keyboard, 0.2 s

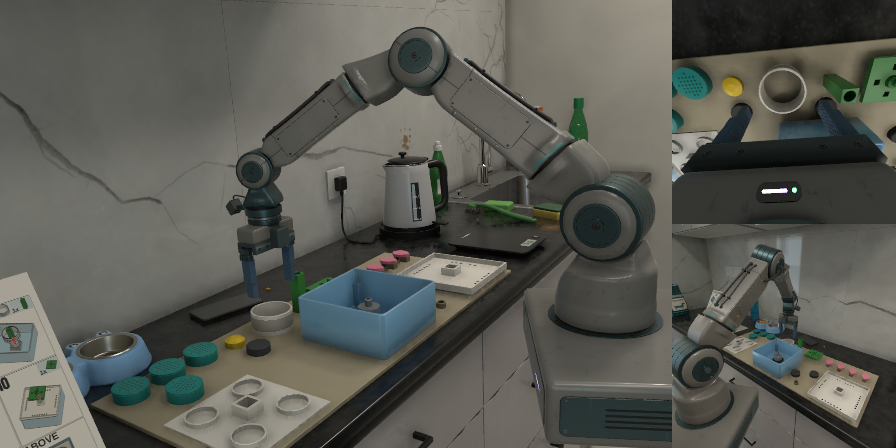R -154 402 1155, 1 100 -1, 59 0 80, 95. Base. Camera 506, -2 25 97, 100 7 0

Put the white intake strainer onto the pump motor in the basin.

> a7 f20 w2
